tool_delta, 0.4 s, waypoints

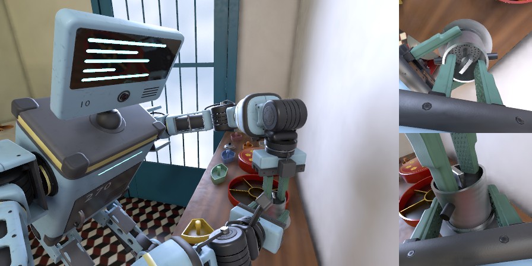R 181 362 427, 63 18 75, 76 1 -65, 59. L 183 320 427, 0 100 -1, 99 0 17, 27. Base. Camera 472, -1 33 94, 100 2 0

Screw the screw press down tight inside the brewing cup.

R500500500500500500491 L500500500499500395500 B500500500
